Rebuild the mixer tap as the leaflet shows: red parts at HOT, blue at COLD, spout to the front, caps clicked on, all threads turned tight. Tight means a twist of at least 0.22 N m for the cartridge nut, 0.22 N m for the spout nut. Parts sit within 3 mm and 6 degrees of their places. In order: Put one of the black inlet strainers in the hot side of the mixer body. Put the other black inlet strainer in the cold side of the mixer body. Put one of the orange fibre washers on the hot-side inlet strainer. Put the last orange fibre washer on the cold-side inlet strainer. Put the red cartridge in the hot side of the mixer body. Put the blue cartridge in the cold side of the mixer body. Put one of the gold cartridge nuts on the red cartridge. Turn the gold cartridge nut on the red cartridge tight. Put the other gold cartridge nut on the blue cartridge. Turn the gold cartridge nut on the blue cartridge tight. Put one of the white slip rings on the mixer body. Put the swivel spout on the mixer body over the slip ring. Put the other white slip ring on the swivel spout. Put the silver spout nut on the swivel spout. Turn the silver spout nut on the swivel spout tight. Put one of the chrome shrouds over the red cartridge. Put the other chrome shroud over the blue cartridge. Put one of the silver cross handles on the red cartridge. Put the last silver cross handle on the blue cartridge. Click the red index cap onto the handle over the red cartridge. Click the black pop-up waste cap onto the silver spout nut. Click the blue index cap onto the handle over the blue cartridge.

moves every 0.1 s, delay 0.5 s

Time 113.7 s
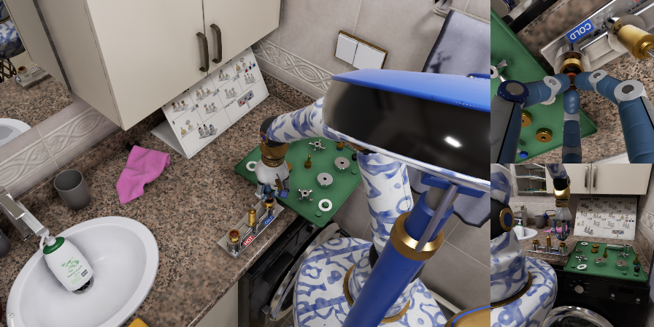C551 R522745422500600500403500525008t500489645i511505645m489506645e558628374

hold
Rt500502498i495498497m505498497
Rt500496500i501502500m499501500
Rt500493501i505504501m495504501
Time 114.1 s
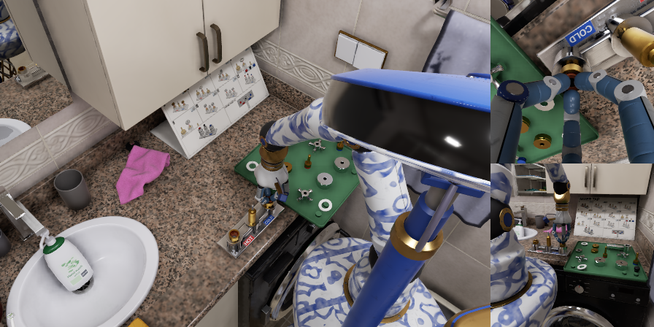C551 R522748422500600500403500525008t500489645i511505645m489506645e556629375

Rt500492502i506505502m494504502
hold
R500499500t500498501
R500495500
R501490501t500499500i501500500
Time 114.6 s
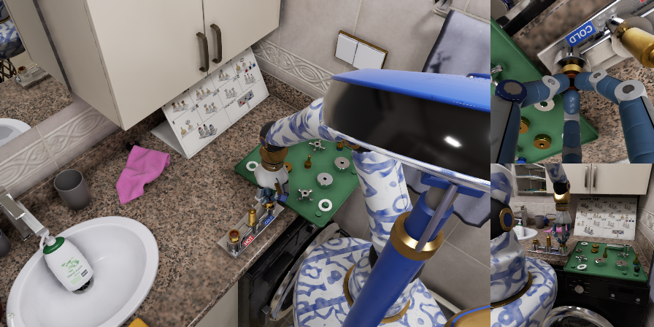C551 R522748422500600500403500525009t500487645i511506645m489506645e556629375

R503485504i501500500
R507482510
R514486518
R521494526
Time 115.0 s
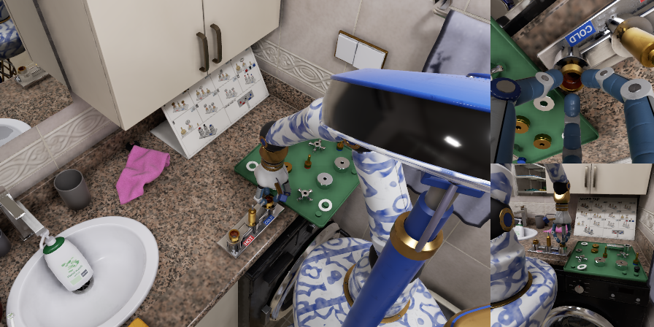C551 R522748422500600500403500525022t500481647i516510647m484509647e556629375

R528500535
R534502542
R538503546
R538503548
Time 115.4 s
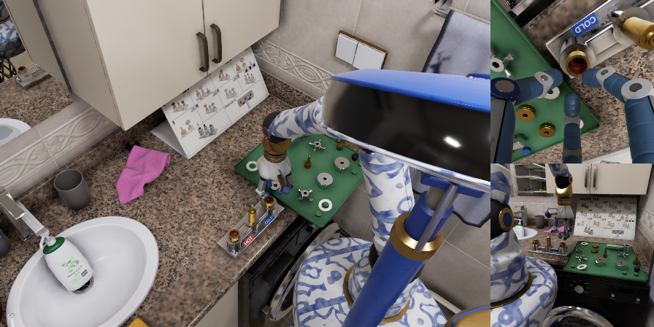C551 R524741425499600500403499525023t500480647i517510647m483510647e559627373

R535503543e500512525
R529502536
R523502528
R518502522
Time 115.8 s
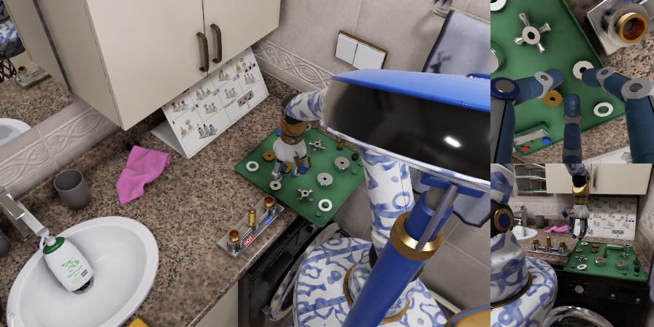C551 R537741441499600500403500525024t500480647i517510647m483510647e561629380

R512501515
R507500509
R503500504
hold
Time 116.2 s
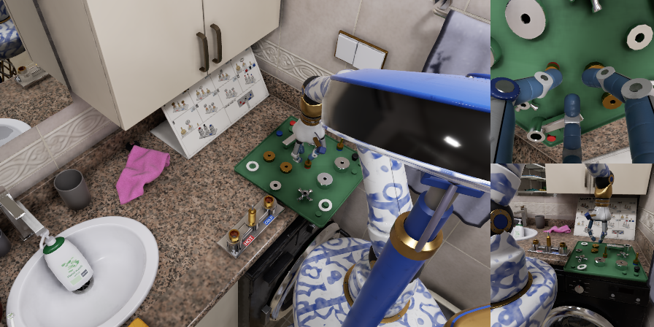C551 R551742458500600499403500525024t500480647i517510647m483510647e562634391

hold
hold
R500503500
R500508500
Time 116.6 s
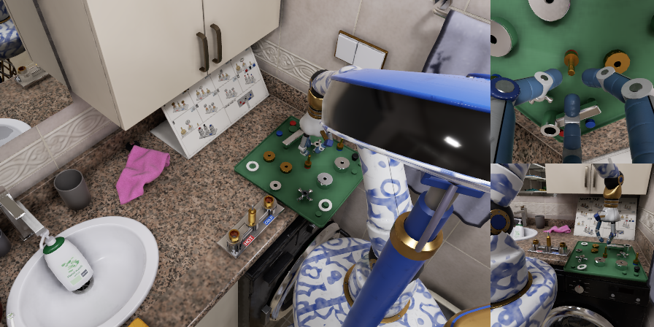C551 R556743464500600500403500525024t500480647i517510647m483510647e563636396

R500514500
R500519500
R500520500
R501518500
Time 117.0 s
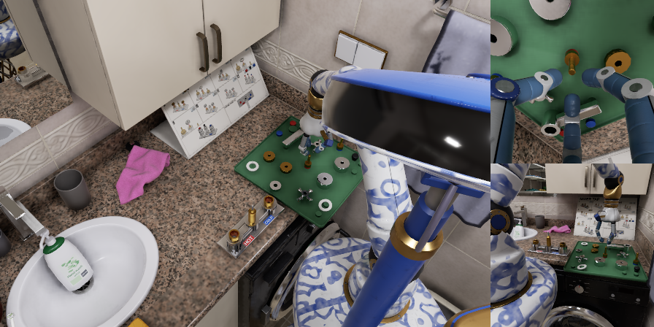C551 R556743464500600500403500525024t500480647i517510647m483510647e563636396

R501515499
R500512499t500503500i497498500m503498500
R500507500t500505500i495497500m505497500
R500504500t500505500
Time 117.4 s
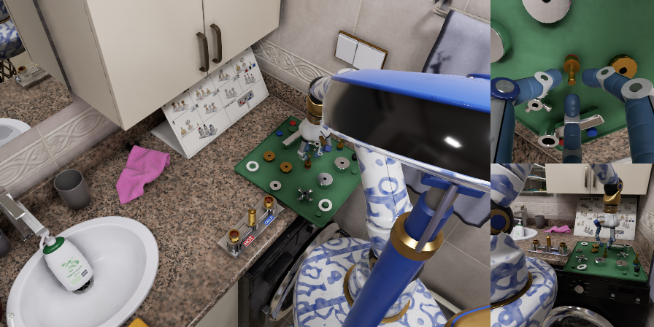C551 R556750464500600500403500525024t500480647i517510647m483510647e562638399

Rt500505500i495497500m505497500
Rt500505500i495497500m505497500
Rt500505500i495497500m505497500
Rt500505500i495497500m505497500
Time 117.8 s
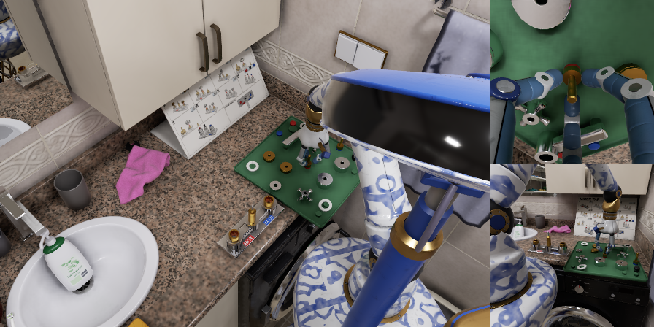C551 R556756464500600500403500525021t500481647i516509647m484509647e561641402

Rt500501499i497499498m503499498
Rt500513492i482490487m518490487
Rt500525482i468482471m532482471
Rt500533475i462478460m538478459
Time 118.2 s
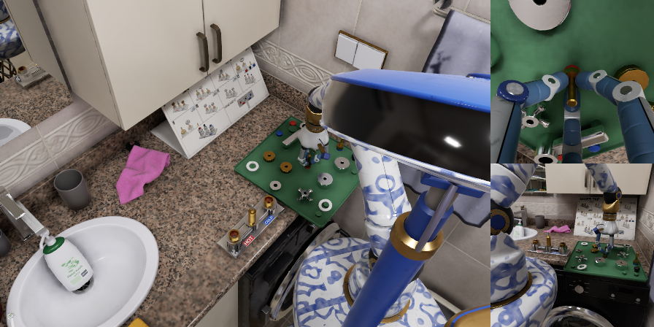C551 R556756464500600500403500525008t500488647i510506647m490506647e561641402

Rt500531476i463479461m537478460
R500498500i463479462m537478461
R500495500i464479462
R498489498t500530477
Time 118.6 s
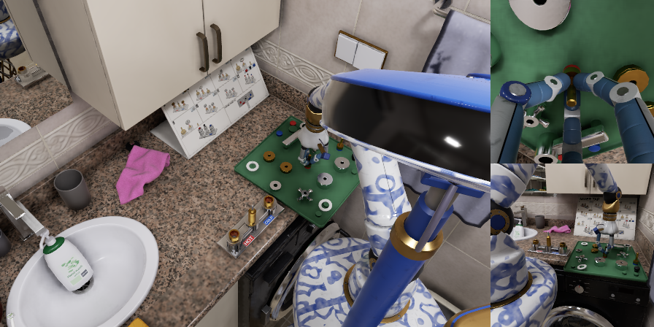C551 R556756464500600500403500525003t500490646i508505646m492505646e561641402

R496484495500499500500
R491480488500498500500
R484479481500496500500
R476480471500495500500
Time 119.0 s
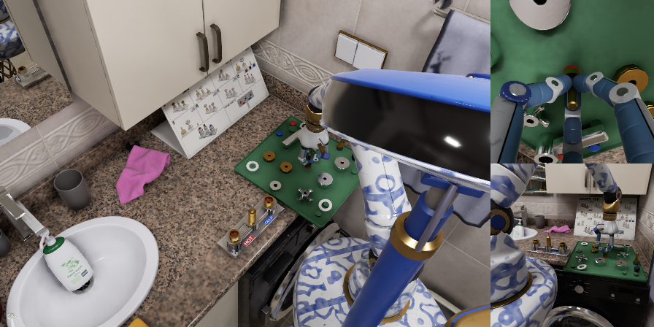C551 R556756464500600500403500525002t500491645i507505646m493505646e561641402

R469480463500494499500
R465479458500494499500
R463478455499494500500
R462478453499495500500
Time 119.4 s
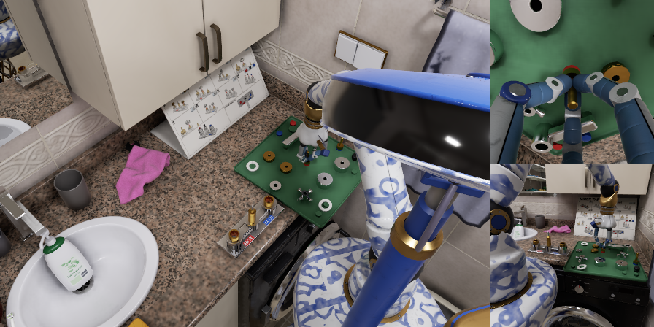C551 R553749461500600501403500523002t500491645i507505646m493505646e562638398

R461477452499495500500t500530478m537477460
R461477452499494500500
R462478453499494500500
R464481456499494500500
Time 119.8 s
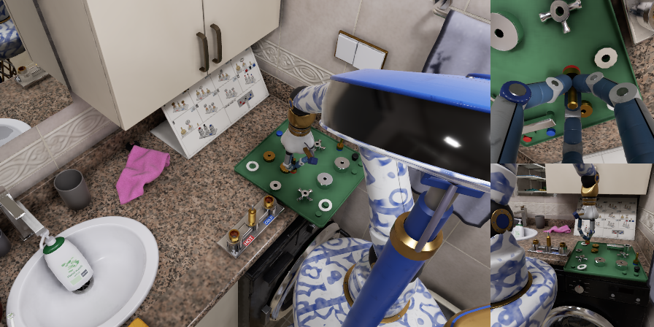C551 R540740444500600501401500514002t500491645i507505646m493505646e562630384

R466485459499494500500
R469493464499495501500
R472502467499495501500
R475511470499494500500
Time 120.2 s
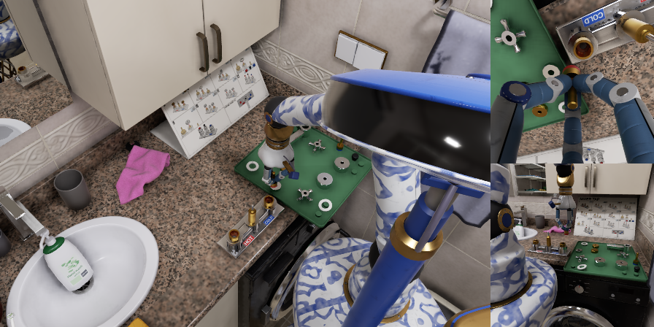C551 R523730424500600501400500506002t500491645i507504646m493505646e565625371

R478518473499494500500t500528478i468484468m529477466
R482519478499494501500
R486516483499495501500t500501502i501503505m496495504e486504498
R491510489500496500500
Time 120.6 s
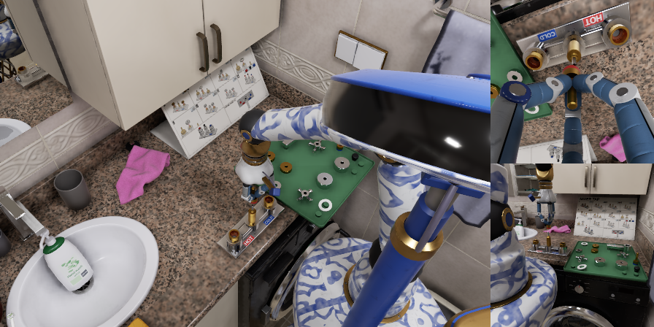C551 R509726407500600501400500498000t500492645i504502644m497507645e566623364

R495506493500497500500t500503501i500503504
R498503497t500506497i496501499m503492497
Rt500507497i494498497m507493496
hold
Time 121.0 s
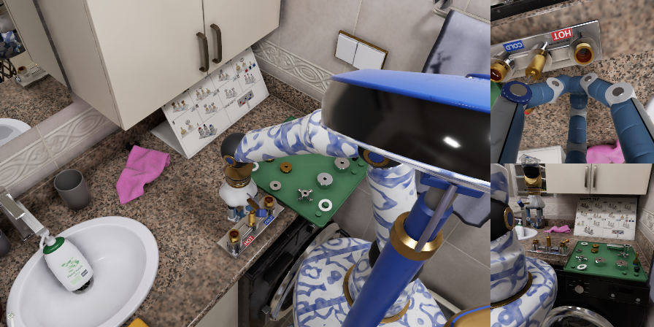C551 R500733397500600500401500489000t500491645i503499642m501508643e560625364

R500499500i494498497m508495496
Rt500506497
R500500500m507496496
Ri495498497
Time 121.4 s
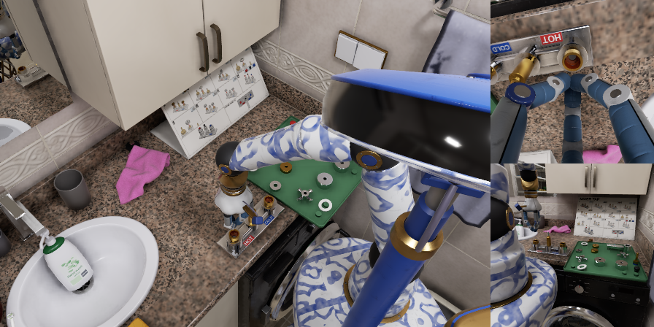C551 R498735394500600500401500486000t500491648i505502647m493504648e557626363

Rt500505497
Rm506496496
hold
Rm506496496
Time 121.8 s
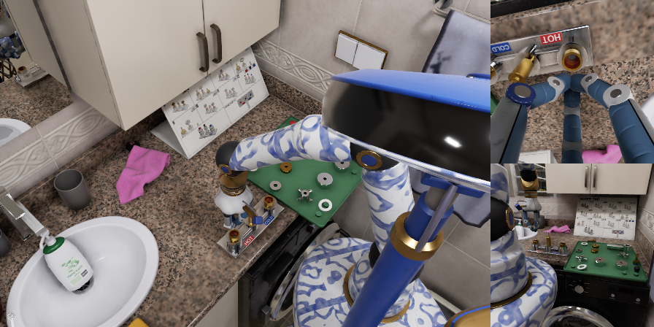C551 R498735394500600500401500486000t500491648i505502647m494504648e557626363

Ri495498497m506496496
Ri496498497
hold
Rt500504497m505496496
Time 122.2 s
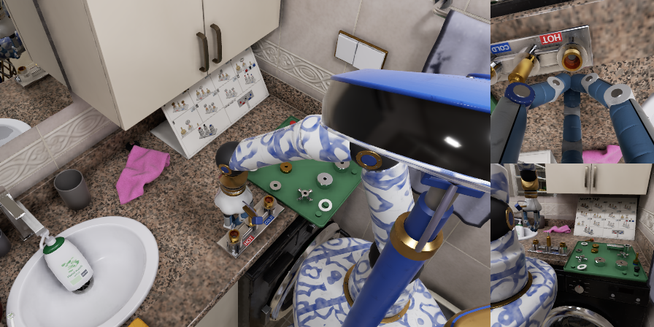C551 R498735394500600500401500486000t500491647i506502647m494503648e557626363

hold
Rt500504498
hold
Rm505497497
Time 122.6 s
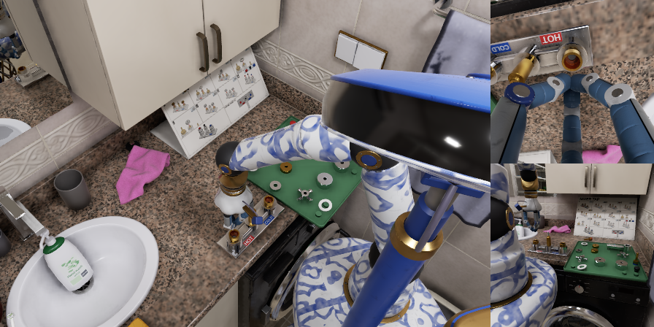C551 R498735394500600500401500486000t500491647i506502646m494503648e557626363

Ri496498498
hold
Ri497498498
hold
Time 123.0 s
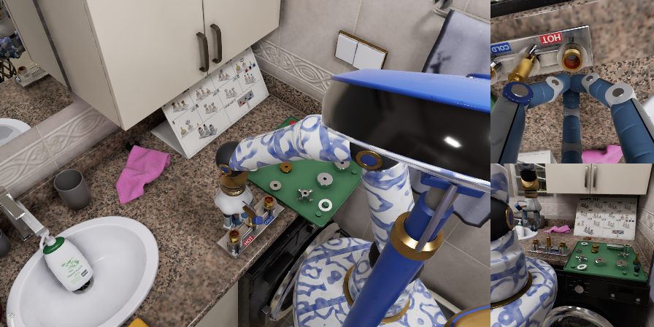C551 R498735394500600500401500486000t500490647i506502646m493503647e557626363

hold
Rm504497497
Rt500504498
hold
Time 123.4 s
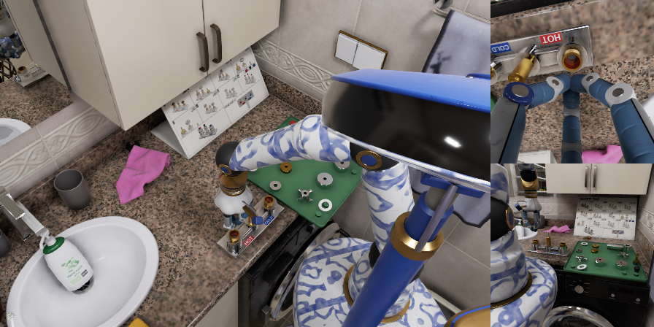C551 R498735394500600500401500486000t500490647i506502646m493503647e557626363

R500500503t500502498i499499499m502498498
R500499507500501500500t500494499i507504500m494503499
R499499514501502501500t500486500i515508501m486507500
R497499523501503502500t500486500i516509501m485509500
R496499533501504501500m489507501
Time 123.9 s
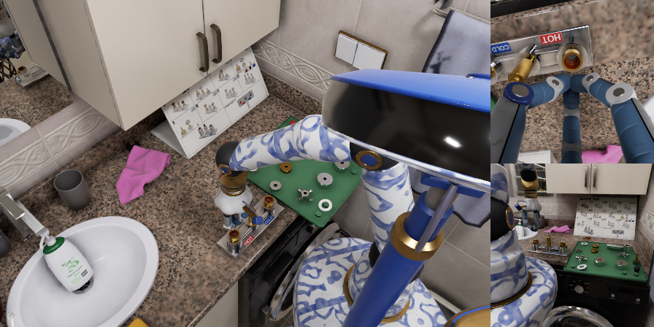C551 R498735394500600500401500486000t500491647i506502646m493503647e557626363

R495498543501503501500i505504500
R494500552502503502500m499501500
R494504558502503502500t500501500i500501500
R493509560501503501500i499500500m501500500
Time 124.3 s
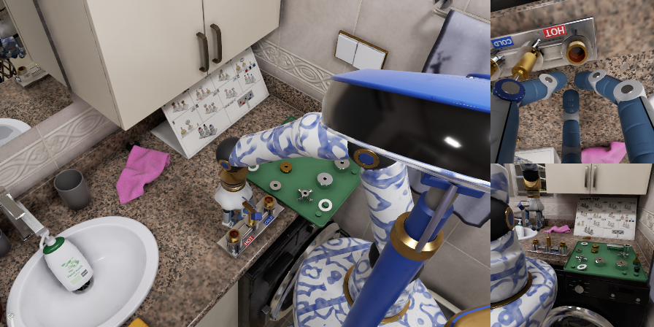C551 R497735397499600501401499487010t500485646i511505646m489505646e556626364

R493513562501503502500
R493516562502503502500
R493516561502504502500m501500500
R493515558502504502500i499500500e484531532
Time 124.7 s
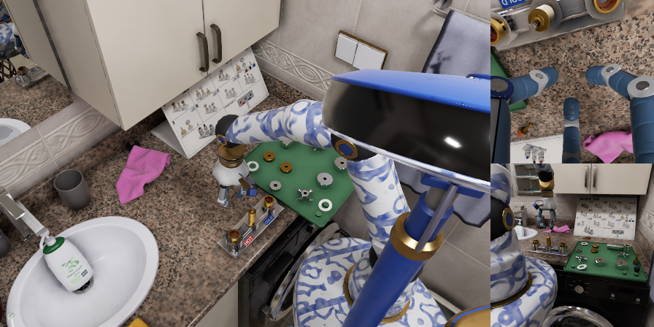C551 R495735418497600502400497493033t500475646i522512646m478511646e551630372

R494514555503503502500m501500500
R494513550503503502500
R495512544502503503500
R496509535502503503500
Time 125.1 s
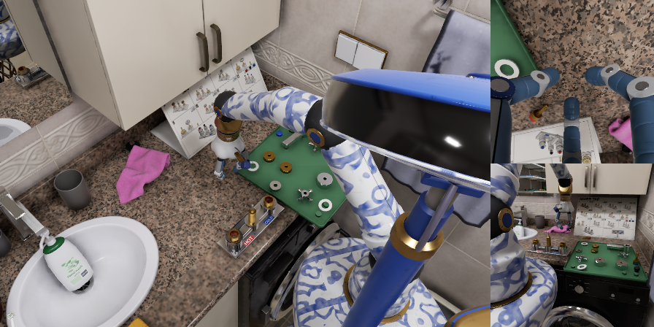C551 R492740445496600503400496497032t500477646i521511646m479511647e543640386

R497507527502503502500
R497505519502503502500
R498503512
R499501506501501501500
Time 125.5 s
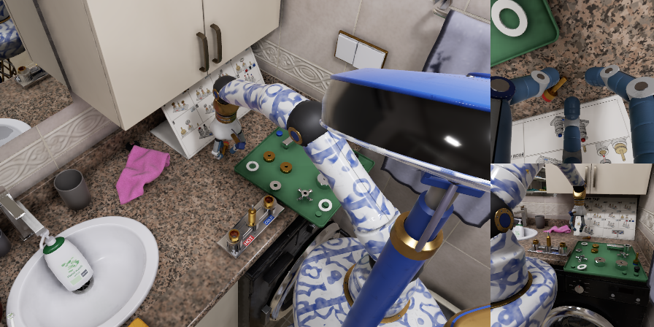C551 R489746467494600505400494502031t500477646i520511646m480511646e538654401

R499500502
hold
hold
hold
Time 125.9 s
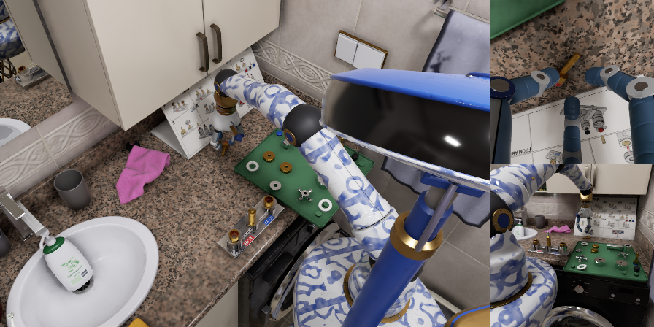C551 R488749478492599507401492506031t500477646i520511646m480511646e537664408

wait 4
R501496499
R502492498500498500500
R502490498501490499500
R502492499501480498500
R501493500502470497500
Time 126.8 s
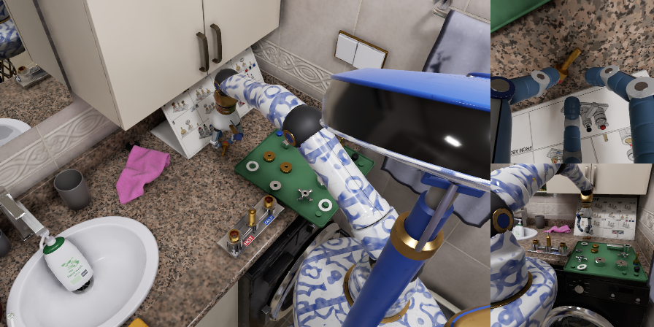C551 R488749479492599508401491507031t500477646i520511646m480511646e537665409

R501494500502463497500
R501495499502461497500
R501496500502462497500
R500497500502469497500
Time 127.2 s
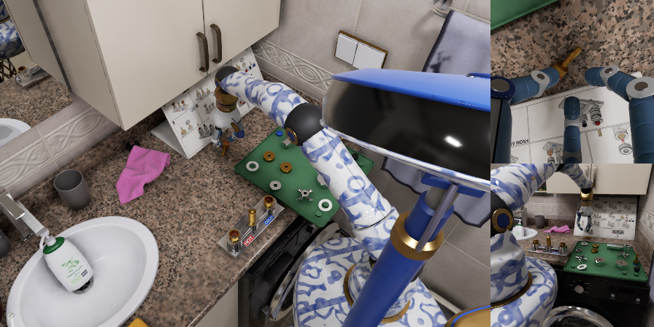C551 R488746478492599508400492500031t500477646i520511646m480511646e538663408

R501499500502479498500
R500499499501489499500
hold
R500500500
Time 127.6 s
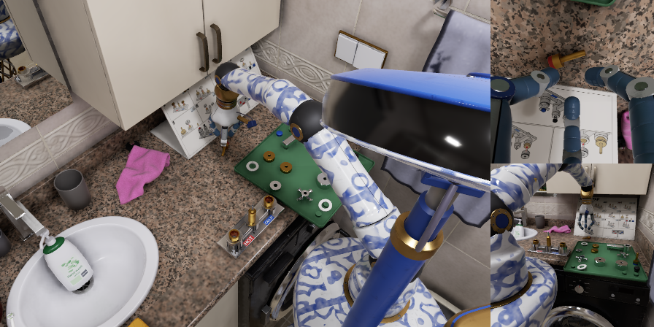C551 R489744478492599507413497451031t500477646i520512646m480511646e540663410

hold
hold
hold
R500503500
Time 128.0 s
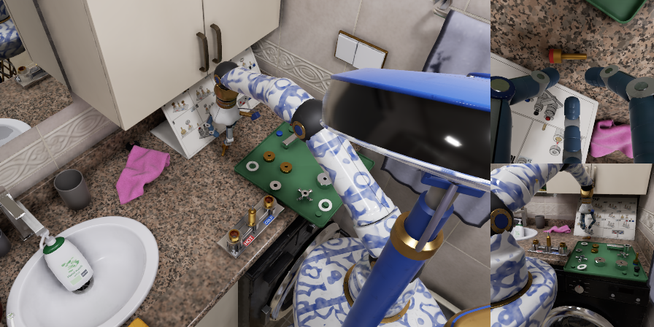C551 R489743478493600507434501425031t500477646i520512646m480511646e541663411

R501508500
R501515500
R501521500
R500524500499500499500
R500523500498500498500
R499521500497500497500
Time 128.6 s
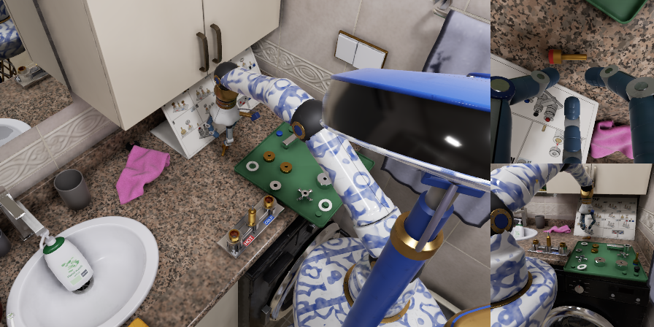C551 R489744478493600507434501425031t500477646i520512646m480511646e541663411

R500518500496500496500
R500515500497500497500
R500511500499500498500
R500507500
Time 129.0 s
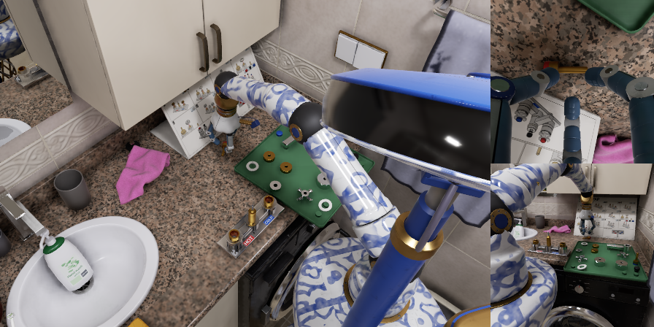C551 R489752478494600506434501425030t500477646i520511646m480511646e540666413

R500505500
hold
hold
Rt500502500i498499500m502499500
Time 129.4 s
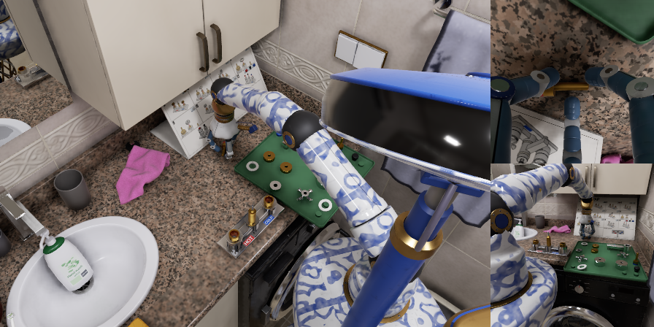C551 R489761478499600501434500425030t500477646i520511646m480511646e538675416

Rt500504500i496498500m504498500
Rt500504500
Rt500504500i496498500m504498500
Rt500504500i496498500m504498500
Rt500504500i496498500m504497500
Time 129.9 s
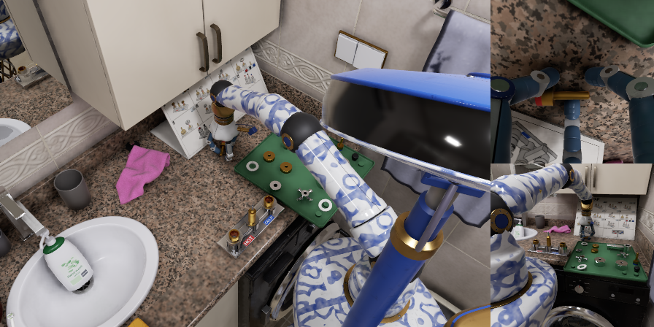C551 R489763478500600501434501425030t500477646i520511646m480511646e537677416

Rt500504500i496498500m504497500
Rt500504500i496498500m501500500
Rt500504500i496497500
Rt500504500i495497499
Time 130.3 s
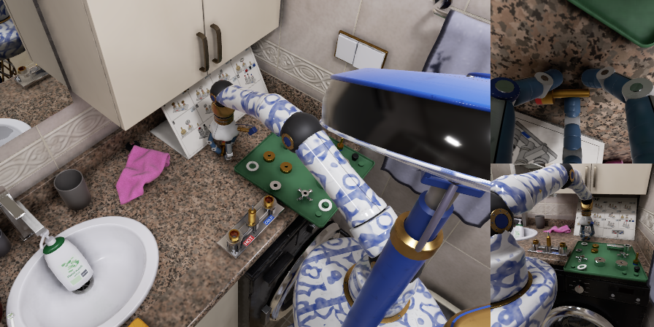C551 R489762478500600501434501425022t500481646i517510646m483510647e537677416

Rt500504500i495497499
Rt500505500i495498499
Rt500499500i495498500
Ri495498500
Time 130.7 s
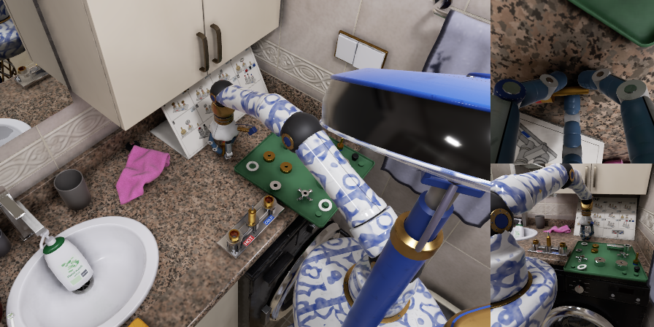C551 R489762478500600501434501425014t500486646i513507647m486508647e537677416

Ri495498500
Rt500514493i484492489m517490490
Rt500527484i471484473m532482476
Rt500533475i464480458m540477461
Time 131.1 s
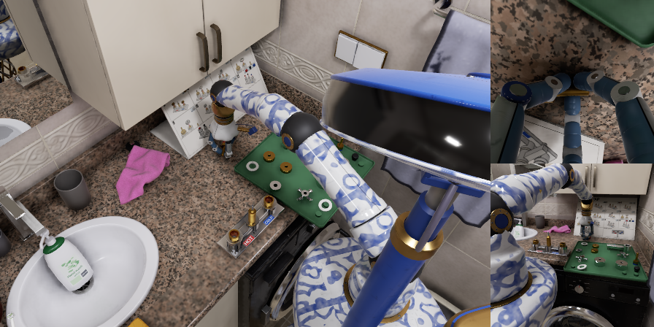C551 R489762478500600501434501425009t500490647i509504647m485509647e537677416

Rt500531476i465481460m539478463
Ri465481462m538478464
Rt500528478m530483470
hold
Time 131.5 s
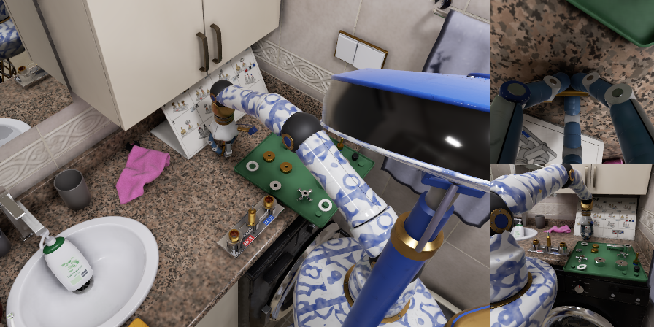C551 R489762478500600501434501425008t500489646i507503648m485509647e537677416

Rt500499503i500498502m498502505
hold
Rt500501502m499501503
R500499500m504498500
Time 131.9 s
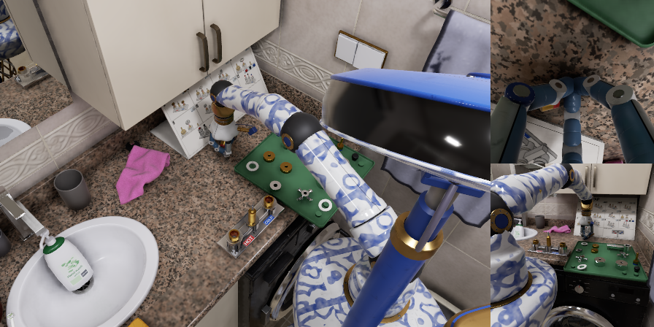C551 R489762478500600501434501425000t500495644i503504645m494503642e537677416

R500498500
Rt500503499m505497500
Rt500506497i493495496m505497497
Ri493495496
